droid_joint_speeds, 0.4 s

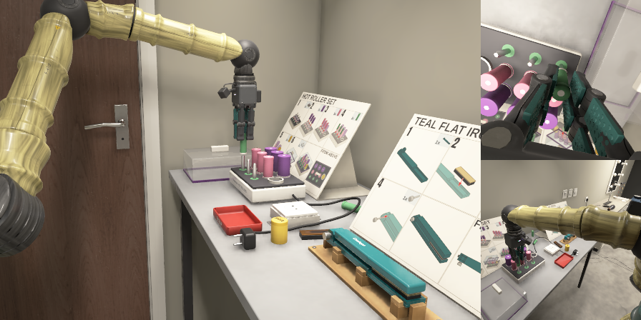R joints 138 -9 -58 89 40 -76 3, 693 -564 1013, 0 0 -100, 88 47 0, 18. Torso joints 410. Camera -579 -791 1240, 96 18 -23, 18 -98 1

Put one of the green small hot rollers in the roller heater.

[-0.04, 0.01, 0.05, 0.08, 0.04, 0.12, -0.03, 1.00, 0.000]
